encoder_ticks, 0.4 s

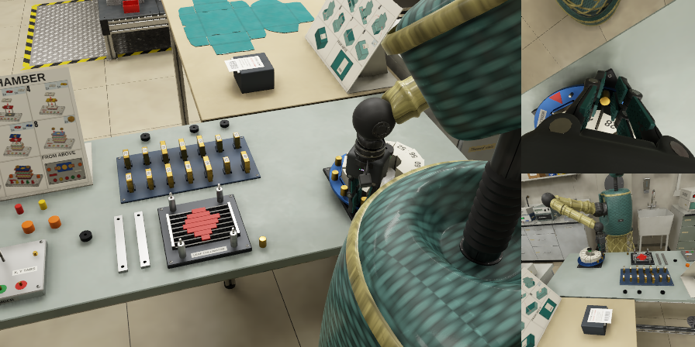R joints 132 55 33 138 92 60 131, 494 -258 60, -1 1 -100, 88 48 -1, 20. Torso joints 649. Base. Camera -159 391 899, 66 -39 -64, -51 -86 -1
3548,2679,2422,3614,3089,2730,3542,20,649,0,0,2048

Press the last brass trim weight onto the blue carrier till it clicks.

3557,2680,2424,3617,3098,2736,3540,31,649,0,0,2048
